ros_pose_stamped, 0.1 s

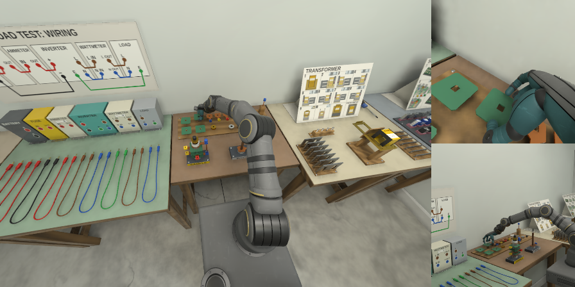R 681 135 30, 0 39 -92, 100 1 0, 32, tips 14 9 93, 12 70 94, 5 37 53. Base. Head -10 52. Camera 14 146 613, 61 -11 -79, -17 -99 0
pose: {position: {x: 0.6808, y: 0.1347, z: 0.0300}, orientation: {x: -0.689, y: -0.696, z: -0.141, w: 0.143}}
gripper: {position: 0.0320}
thumb: {thumb_x: 0.0140, thumb_y: 0.0089, thumb_z: 0.0927}
index: {index_x: 0.0124, index_y: 0.0696, index_z: 0.0936}
middle: {middle_x: 0.0055, middle_y: 0.0374, middle_z: 0.0530}
base: {forward: 0.0000, left: 0.0000, turn_left: 0.000}
head: {pan: -0.173, tilt: 0.909}

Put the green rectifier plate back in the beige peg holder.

pose: {position: {x: 0.6801, y: 0.1344, z: 0.0305}, orientation: {x: -0.689, y: -0.696, z: -0.141, w: 0.143}}
gripper: {position: 0.0169}
thumb: {thumb_x: 0.0142, thumb_y: 0.0148, thumb_z: 0.0919}
index: {index_x: 0.0132, index_y: 0.0651, index_z: 0.0928}
middle: {middle_x: 0.0055, middle_y: 0.0374, middle_z: 0.0529}
base: {forward: -0.0002, left: -0.0001, turn_left: 0.000}
